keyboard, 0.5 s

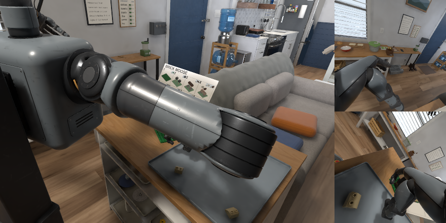R 69 537 669, 12 96 27, -77 -8 63, 27, tips 18 16 108, 27 76 109, 6 44 75, -13 40 67. L -488 150 990, 58 67 47, 66 -5 -75, 96, tips 17 13 122, 29 -106 123, 6 -107 125, -18 -107 121. Base. Camera 617, 2 48 88, 100 -4 0

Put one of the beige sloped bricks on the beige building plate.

R> d3 f33 s48 i2 q8 l2
